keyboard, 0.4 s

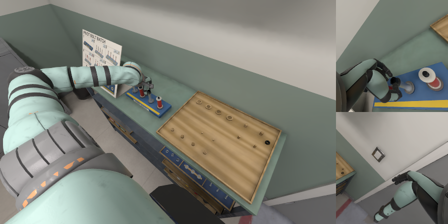R 506 75 -24, 0 100 0, 64 0 76, 81, tips 13 -10 103, 18 89 104, 3 90 105. L -129 487 542, 0 100 0, -21 0 -98, 12, tips 15 -22 91, 14 -57 92, 6 -36 62. Base. Head 40 47. Camera 583, -4 77 63, 100 6 0

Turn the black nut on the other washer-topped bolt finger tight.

L> x8 thumb 0 -5 0 index 1 7 0
